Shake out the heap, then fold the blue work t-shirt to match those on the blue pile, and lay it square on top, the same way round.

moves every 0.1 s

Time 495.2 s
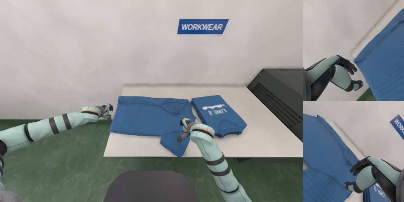C547 R551631320500599512501488599029t513519604i518560605m503560605e585624236 L435637351501598519497519402028t513481604i518440605m504440605e384574270 E500545

R496523471496499501500 L503520473493497500500e499504495
R497524474496499501500 L503520476493498500500e500504497
R497525475496499500500 L503520479493498501500
R497528475496499500500 L502522480494498501500
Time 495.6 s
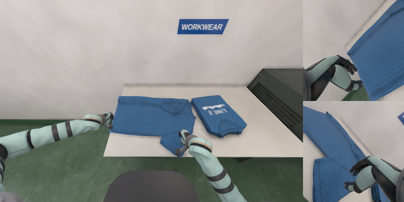C547 R548644307500600505499495600029t513519604i518560605m503560605e588623224 L437648339500600507501507400028t513481604i518440605m504440605e384577268 E500545

R496531476496500500500e509494479 L502522480495499500500
R497534481497500500500 L502524484495500500500
R498535486497500500500 L502525489495500500500
R499530492 L501522494
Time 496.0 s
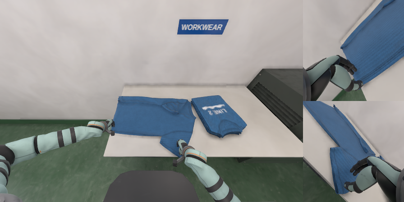C547 R547660300500600501499499600029t513519604i518560605m503560605e591620217 L437660333500600500501500400028t513481604i518440605m504440605e386583267 E500545

R501521498499500501500 L501517498
R501510500 L501509499
R500502499
L500498499
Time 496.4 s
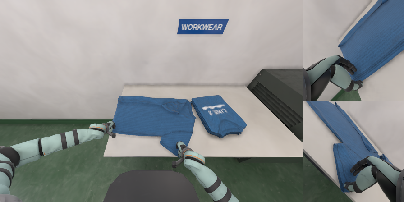C547 R547664300500600500499500600029t513519604i518560605m503560605e591620216 L437664333500600500501500400028t513481604i518440605m504440605e388586266 E500545

hold
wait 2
R501498500
R501498501
hold
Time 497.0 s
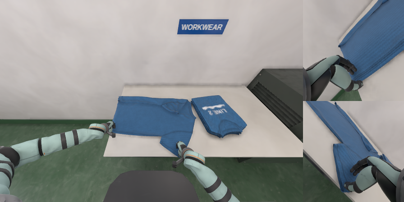C547 R547664300500600500499500600029t513519604i518560605m503560605e592620216 L437664333500600500501500400028t513481604i518440605m504440605e388586266 E500545

hold
hold
R501504499 L501503500
R502508499500500499500 L501508501
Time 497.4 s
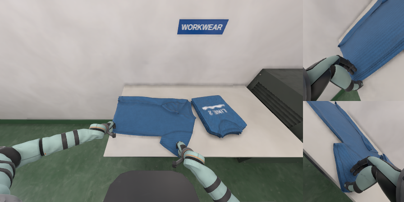C547 R547665300500600500499500600029t513519604i518560605m503560605e592620216 L437665333500600500501500400028t513481604i518440605m504440605e388586266 E500545

L500506501
R500500499
R500499499t500505500i500497500m500498500
Rt501512498i500493499m500496499 L501498499
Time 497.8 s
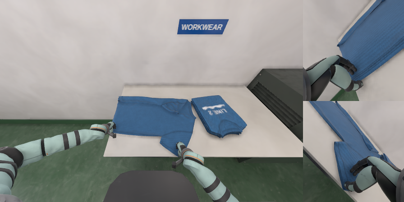C547 R547666300501600500499500600025t513521604i518558605m503559605e591620216 L437666334500600500501500400028t513481604i518440605m504440605e389587266 E500545

Rt502518495i500489497m500494498
Rt501511497i500492498m500495499
Rt500502500i500498500
Rt499495502i500502501m500499501
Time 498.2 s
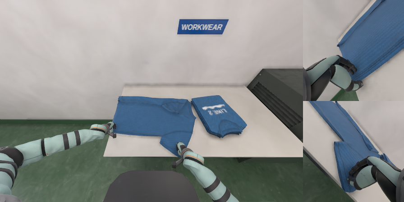C547 R547666300501600500499500600006t514533601i518550603m503554604e591620216 L437666334500600500501500400028t513481604i518440605m504440605e389587266 E500545

Rt499486503i500510502m500506501
hold
hold
L500499499
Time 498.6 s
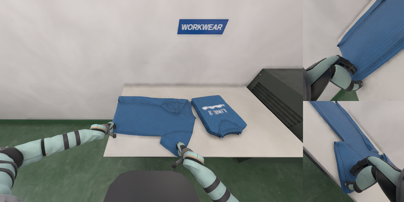C547 R548666300501600500499500600026t513521604i518559605m503559605e591620216 L437666334500600500501500400028t513481604i518440605m504440605e389587266 E500545

R501500499
L501500499
L501500499
L500500500
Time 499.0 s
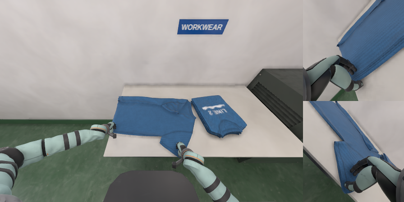C547 R548667300501600500499500600027t513520604i518560605m503559605e592620216 L438667334500600500501500400028t513481604i518440605m504440605e389588266 E500545

Ri500499500m500499500 L500500500t500499500i500501500m500501500
R500500500t500504500i500496500m500496500 L500500499t500496500i500505500m500505500
hold
Ri500496500m500496500 Lt500496500i500505500m500504500
Rt500503500i500496500m500496500 Lt500496500i500505500m500504500
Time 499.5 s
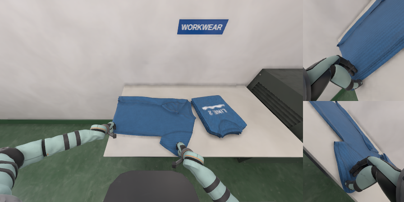C547 R547667300500600500499500600021t513523604i518556605m503556605e591620217 L437667334500600500501500400020t513478604i517444605m504445605e389588266 E500545

Rt500503500i500496500m500496500 Li500505500m500504500
Ri500496500m500496500 L501501499t499496500i500505500m500504500
Rt500503500i500495500m500496500 Lt499496500i500505500m500504500
Rt500503500i500495500m500496500 L500500499t500496500i500505500m500504500
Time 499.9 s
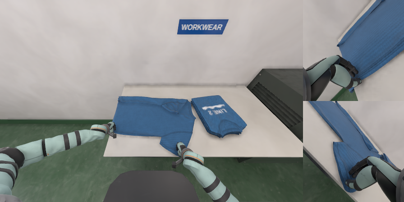C547 R547667300500600500499500600013t513526604i518551605m503551605e591620217 L437667334500600500501500400010t513473604i517450605m504450605e389588266 E500545

Rt500503500i500495500m500495500 Lt500496500i500505500m500504500
Rt500504500i500495500m500495500 Lt500495500i500506500m500504500
Ri500495500m500495500 Lt500495500i500506499m500504500
Rt500504500i500494500m500495500 Lt500495500i500507498m500505500
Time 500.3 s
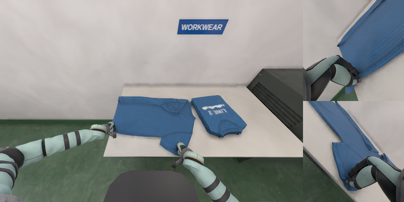C547 R547667300500600500499500600005t513529604i518546606m503546605e591620217 L437667334500600500501500400002t513469605i518454606m504454605e389588266 E500545

Rt500504500i500494499m500495500 Lt500494500i500507498m500505500
Rt500505500i500493498m500495500 Lt500498499i500502499m500505500
Rt500506500m500495500 Lm500505500
Rt500504499i500497499m500497499 Lt502482494i499510496m500505497
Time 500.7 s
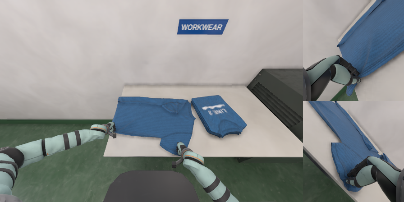C547 R547666300500600500499500600000t513530605i518542605m503541606e591620217 L437667334500600500501500400000t512470605i518456606m504459606e389588266 E500545

Rt501517494i498490496m501494497 L500500499t504466484i498520490m501509494
R501500499t504533483i496479489m502488493 Lt507455471i496528483m501513491
Rt507544471i495471481m502484490 Lt507456470i496529482m502513491
Ri496471481 L500501499
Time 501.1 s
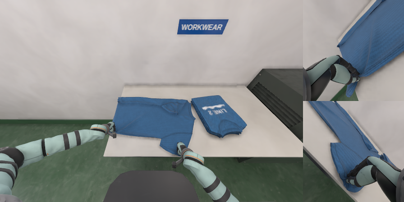C547 R548666300500600500499500600000t514531605i518541605m503538605e591620217 L437667334500600500501500400000t512466605i518457605m503460605e389588266 E500545

Rt506543471 Lm502513491
Ri495471480 L500500499t507457470
Rm501489492
hold
Rt506543471 Li496529481m502513491
hold
R500499500
R500494501 L500498499
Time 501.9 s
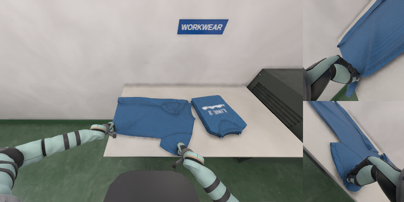C547 R548667300501600500499500600000t514533605i518542605m504535603e591620216 L437667334500600500502500400000t513466605i518458605m503460604e389588266 E500545

R500487502 L500496500
R501479504t506535474m501492495 L500492501
R501472507500499501500t508526480i496480485m501495497 L500489502i496528482m501512493
R501470509i497480486 L500487502t509462472
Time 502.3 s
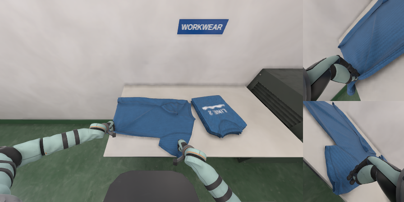C547 R548660301500600500499500600000t511548599i517533601m504530600e591621218 L437665334500600500501500400000t510461603i518461604m503462602e388586266 E500545

R501471510t507524481 L500486503m501511494
R501472512t505514491i498489494m500502500e494504516 L498488504t509464474m501513493
R501472515501500500500t503494503i500503501m499510504 L500487506500501500500i497521485
R502473517502500500500t502495504i500501500 L500486507
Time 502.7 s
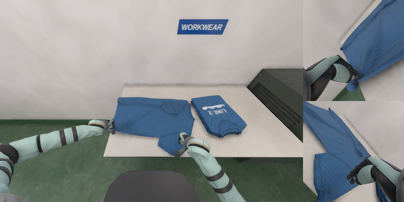C547 R548648307499600500498500600000t510548599i517536603m505531600e588623224 L437660336500600500501500400000t511458602i517465603m503460604e387583268 E500545

R503474519t502500502i500497497m499507503 L500486508
R503476520502500500500t504516491i499485491m499501500 L501487509
R502480521t502505497i499493496m499504501 L501489509
R502483523502500500500t501496502i501499500m499506503 L501490510
